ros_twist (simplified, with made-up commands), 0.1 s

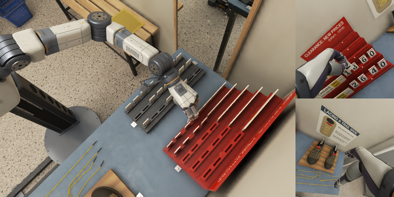R 497 6 507, 0 0 -100, 100 0 0, 96, tips 15 -12 123, 21 106 124, 4 106 125, -13 107 122, -28 104 102. L 530 623 163, 42 2 -91, -91 -4 -42, 0, tips 19 -60 115, 23 -73 128, 4 -68 129, -9 -33 67, -20 -33 62. Base. Camera 713 439 990, -37 10 -92, 55 82 -13

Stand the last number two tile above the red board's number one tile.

right_twist: {linear: {x: 0.000, y: 0.000, z: 0.000}, angular: {x: 0.00, y: 0.00, z: 0.00}}
right_gripper: {position: 0.096}
right_thumb: {thumb_x: 0.000, thumb_y: 0.000, thumb_z: 0.000}
right_index: {index_x: 0.000, index_y: 0.000, index_z: 0.000}
right_middle: {middle_x: 0.000, middle_y: 0.000, middle_z: 0.000}
right_ring: {ring_x: 0.000, ring_y: 0.000, ring_z: 0.000}
right_little: {little_x: 0.000, little_y: 0.000, little_z: 0.000}
left_twist: {linear: {x: 0.134, y: 0.112, z: 0.019}, angular: {x: 0.00, y: 0.00, z: 0.00}}
left_gripper: {position: 0.000}
left_thumb: {thumb_x: 0.000, thumb_y: 0.000, thumb_z: 0.000}
left_index: {index_x: 0.000, index_y: 0.000, index_z: 0.000}
left_middle: {middle_x: 0.000, middle_y: 0.000, middle_z: 0.000}
left_ring: {ring_x: 0.000, ring_y: 0.000, ring_z: 0.000}
left_little: {little_x: 0.000, little_y: 0.000, little_z: 0.000}
cmd_vel: {linear: {x: 0.000, y: 0.000}, angular: {z: 0.00}}
